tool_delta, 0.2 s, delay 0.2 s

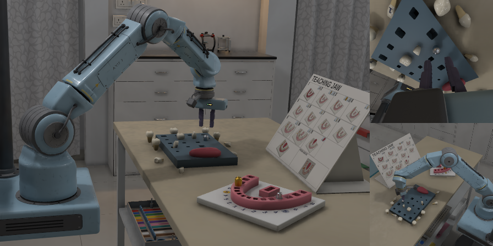R 75 407 1753, 0 100 1, 97 0 -26, 25. Base. Camera 494, 1 23 97, 100 -3 0

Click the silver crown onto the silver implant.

R500500505 B500500500
